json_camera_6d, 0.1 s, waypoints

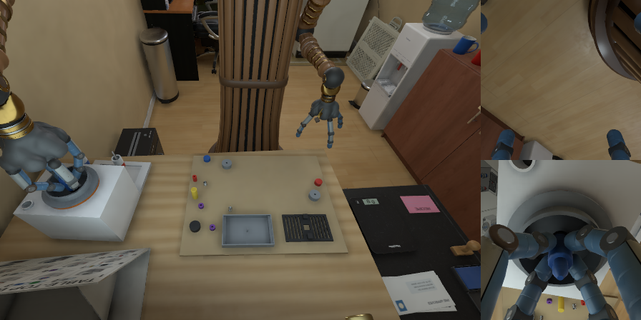R -464 54 598, -4 65 76, 53 -63 56, 21, tips 0 -21 178, 20 -1 178, 1 20 178, -21 1 178. L 394 -151 1120, 7 64 76, -97 21 -9, 195, tips 0 110 179, 110 0 179, 0 -110 179, -110 0 179. Base. Camera 1492, 4 -65 -76
{"right": {"position": [-0.464, 0.054, 0.598], "rotation": [-0.844, -0.428, 0.323, 0.535, -0.631, 0.562], "gripper": 0.021, "thumb": [0.000, -0.021, 0.178], "index": [0.020, -0.001, 0.178], "middle": [0.001, 0.020, 0.178], "ring": [-0.021, 0.001, 0.178]}, "left": {"position": [0.394, -0.151, 1.120], "rotation": [0.217, 0.736, -0.642, -0.974, 0.210, -0.089], "gripper": 0.195, "thumb": [0.000, 0.110, 0.179], "index": [0.110, 0.000, 0.179], "middle": [0.000, -0.110, 0.179], "ring": [-0.110, 0.000, 0.179]}, "base": [0.000, 0.000, 0.000]}

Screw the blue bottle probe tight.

{"right": {"position": [-0.464, 0.054, 0.597], "rotation": [-0.568, -0.640, 0.517, 0.822, -0.415, 0.390], "gripper": 0.007, "thumb": [0.000, -0.003, 0.168], "index": [-0.006, 0.001, 0.161], "middle": [-0.001, -0.006, 0.162], "ring": [0.006, 0.000, 0.161]}, "left": {"position": [0.395, -0.150, 1.121], "rotation": [0.217, 0.736, -0.642, -0.974, 0.210, -0.089], "gripper": 0.195, "thumb": [0.000, 0.110, 0.179], "index": [0.110, 0.000, 0.179], "middle": [0.000, -0.110, 0.179], "ring": [-0.110, 0.000, 0.179]}, "base": [0.000, 0.000, 0.000]}
